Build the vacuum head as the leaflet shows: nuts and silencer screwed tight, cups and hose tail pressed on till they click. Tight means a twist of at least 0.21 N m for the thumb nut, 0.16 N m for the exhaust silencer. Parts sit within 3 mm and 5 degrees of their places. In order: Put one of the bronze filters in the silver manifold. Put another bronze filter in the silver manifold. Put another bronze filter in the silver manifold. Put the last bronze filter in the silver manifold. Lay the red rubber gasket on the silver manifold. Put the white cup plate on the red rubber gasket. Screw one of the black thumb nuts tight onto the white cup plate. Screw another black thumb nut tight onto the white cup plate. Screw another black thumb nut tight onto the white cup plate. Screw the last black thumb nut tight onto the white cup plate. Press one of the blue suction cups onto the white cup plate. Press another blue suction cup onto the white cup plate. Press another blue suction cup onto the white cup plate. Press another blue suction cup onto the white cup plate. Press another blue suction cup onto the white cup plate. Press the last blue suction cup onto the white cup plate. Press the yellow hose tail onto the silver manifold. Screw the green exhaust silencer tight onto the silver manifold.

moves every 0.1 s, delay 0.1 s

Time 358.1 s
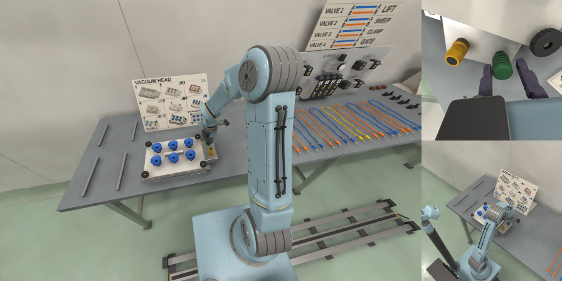C548 R502641369500600500430500571039e530531320

hold
hold
R500500500
hold
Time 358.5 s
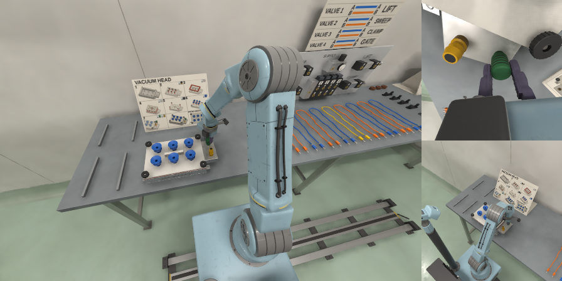C548 R502641370500600500428500569028e530531320

hold
R500500499500506500490
R498500498500517500500
R497500498500532500500
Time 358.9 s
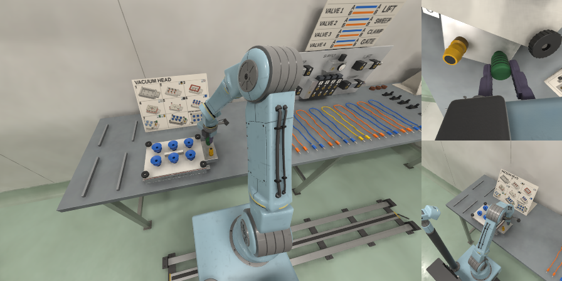C548 R501641369500600500437500577028e529531320

R495500497500545501500
R494500498500552500500
R494500499500554500500
R494500501500553501500
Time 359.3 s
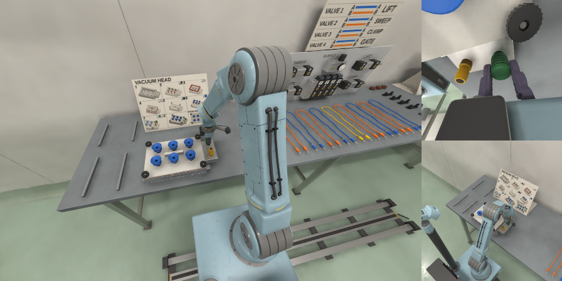C548 R499641368500600500496500600028e525531318

R494500502500554500500e480501494
R494500503500555500500e478502495
R495500504500554500500e481503496
R496500505500554500500e482504497
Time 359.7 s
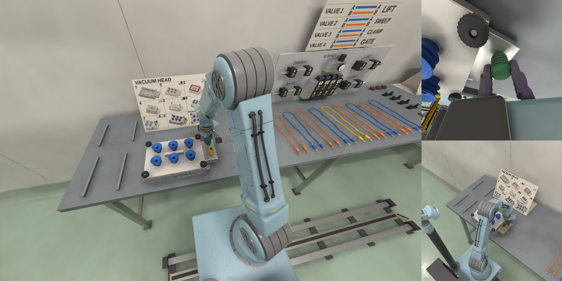C548 R496641370500600500578500563028e514532315

R498500506500554500500e482505497
R499500506500554500500
R500501506500553500500
R502501506500554500500
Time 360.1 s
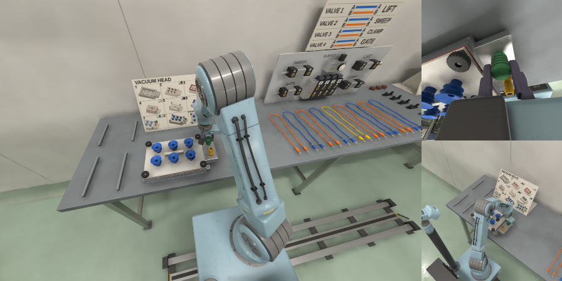C548 R496641372500600500600500496028e508533314

R503501505500554500500
R504501505500554500500
R505501504500553500500
R506501503500554500500
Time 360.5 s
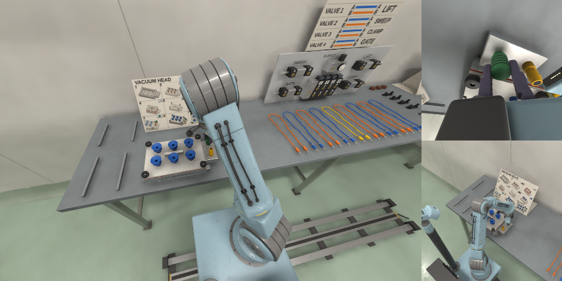C548 R497641375500600500557500418028e499537312

R506501501500554500500
R506501500500554500500e478510495
R507501499500554500500e477511495
R506501497500554500500e477512494
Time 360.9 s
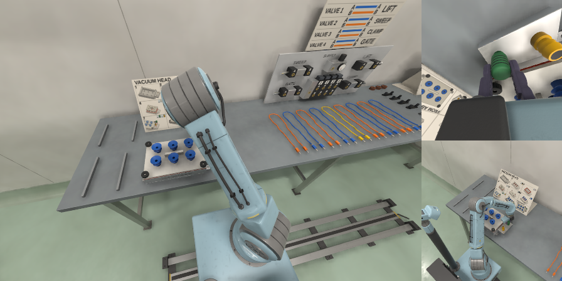C548 R500641375500600500478500403028e490541310

R506501496500555500500e476513494
R504501496500548500500e479513495
R503501496500537500500e483511496
R501501497500522501500e490508497
